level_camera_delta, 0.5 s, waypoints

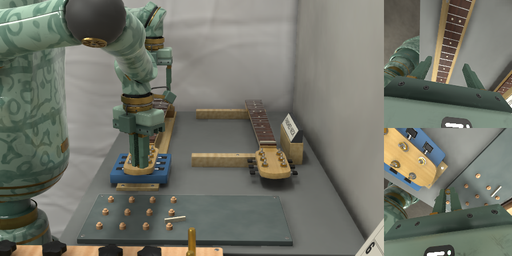R -117 395 1055, 0 100 -1, 80 -1 -60, 12. L -116 328 1501, 0 100 1, 100 0 -3, 75. Base. Camera 469, 0 29 96, 100 1 0

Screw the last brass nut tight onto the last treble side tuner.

R467501583501463500488 L500500500
